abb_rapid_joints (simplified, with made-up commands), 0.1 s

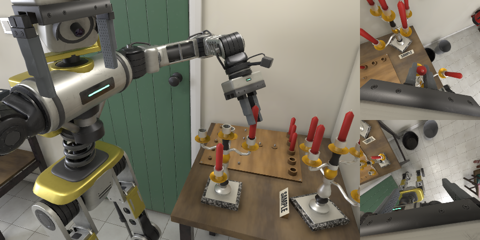R joints 164 40 -116 98 -33 109 -125, 286 -187 533, 0 0 -100, 0 -100 0, 110. L joints 91 62 -77 119 -97 75 30, 467 196 298, 46 -25 -85, -48 -88 0, 17. Torso joints 458. Base. Camera 571 -433 648, -41 77 -50, 89 45 -3
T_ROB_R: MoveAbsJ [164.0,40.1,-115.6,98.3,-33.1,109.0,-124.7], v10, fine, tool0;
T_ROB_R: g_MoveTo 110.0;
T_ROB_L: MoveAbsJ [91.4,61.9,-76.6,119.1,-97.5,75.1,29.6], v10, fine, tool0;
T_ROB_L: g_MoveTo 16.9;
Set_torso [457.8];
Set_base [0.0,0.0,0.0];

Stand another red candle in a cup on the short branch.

T_ROB_R: MoveAbsJ [163.9,40.0,-115.7,98.2,-33.1,109.0,-124.8], v10, fine, tool0;
T_ROB_L: MoveAbsJ [89.7,62.3,-77.3,119.7,-99.3,73.4,29.8], v80, fine, tool0;
T_ROB_L: g_MoveTo 11.0;
Set_base [-0.1,0.0,0.0];
